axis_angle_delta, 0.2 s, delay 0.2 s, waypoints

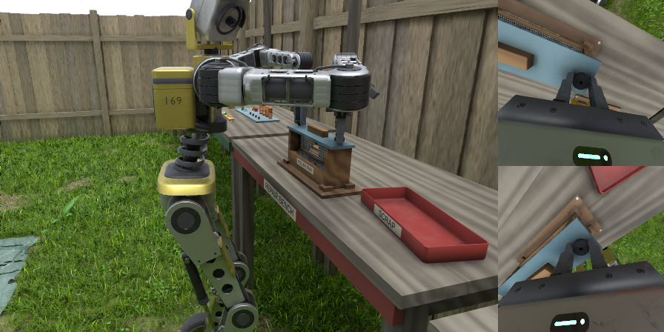R 406 -93 158, 0 0 -100, -30 -96 0, 28. L 359 185 159, 0 0 -100, -31 95 0, 29. Base. Camera 16 -1108 404, 11 95 -30, 99 -12 0

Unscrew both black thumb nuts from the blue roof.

right position: 0.0 0.0 -0.1; rotation: 0.00 0.00 1.00 56.3; gripper: 0.0
left position: 0.0 0.0 0.0; rotation: 0.00 0.00 1.00 56.5; gripper: 0.1
base: 0.0 0.0 0.0
